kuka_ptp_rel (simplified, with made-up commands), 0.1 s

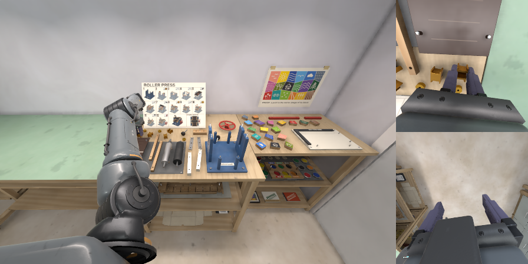R joints -18 139 35 110 -79 45 138, 420 -331 260, 0 0 -100, 0 -100 0, 94. L joints 51 114 -119 38 -49 59 109, -143 878 35, 0 0 -100, -97 25 0, 25. Torso joints 558. Base. Head 83 36. Camera 171 86 603, 10 80 -59, 99 -12 0

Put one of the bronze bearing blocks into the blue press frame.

R: PTP_REL {A1 -0.03, A2 -0.04, A3 0.00, A4 0.06, A5 0.04, A6 -0.06, A7 0.06}
L: PTP_REL {A1 -3.65, A2 2.83, A3 5.26, A4 4.33, A5 -1.23, A6 -1.42, A7 -2.15}
L: GRIP(0.1)
